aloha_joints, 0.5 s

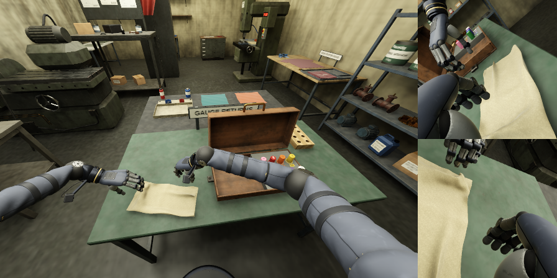R joints 59 12 -79 87 54 -55 11, 503 112 103, 0 0 -100, 46 89 0, 54, tips 15 12 124, 21 81 125, 4 82 126, -12 82 121, -28 85 109. L joints 45 69 -70 77 140 -66 -106, 448 353 80, 3 -30 -95, -7 95 -30, 79, tips 15 1 124, 21 -93 125, 4 -95 125, -12 -94 121, -28 -94 107. Torso joints 824. Base. Head 0 42. Camera 135 0 682, 74 0 -67, 0 -100 0
[0.782, 1.206, -1.224, 1.339, 2.450, -1.156, -1.850, 0.83, 0.015, 0.001, 0.124, 0.021, -0.093, 0.125, 0.004, -0.095, 0.125, -0.012, -0.094, 0.121, -0.028, -0.094, 0.107, 1.038, 0.213, -1.387, 1.516, 0.939, -0.962, 0.186, 0.56, 0.015, 0.012, 0.124, 0.021, 0.081, 0.125, 0.004, 0.082, 0.126, -0.012, 0.082, 0.121, -0.028, 0.085, 0.109, 0.824, 0.000, 0.000, 0.000, 0.003, 0.733]

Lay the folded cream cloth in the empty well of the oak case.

[0.808, 1.286, -1.305, 1.766, 2.106, -0.905, -1.490, 0.57, 0.015, -0.013, 0.124, 0.021, -0.082, 0.126, 0.004, -0.084, 0.125, -0.013, -0.082, 0.122, -0.028, -0.084, 0.110, 1.044, 0.031, -1.440, 1.280, 1.095, -0.875, -0.104, 0.57, 0.015, 0.012, 0.124, 0.021, 0.081, 0.125, 0.004, 0.082, 0.126, -0.012, 0.083, 0.121, -0.028, 0.085, 0.109, 0.824, 0.000, 0.000, 0.000, 0.005, 0.733]
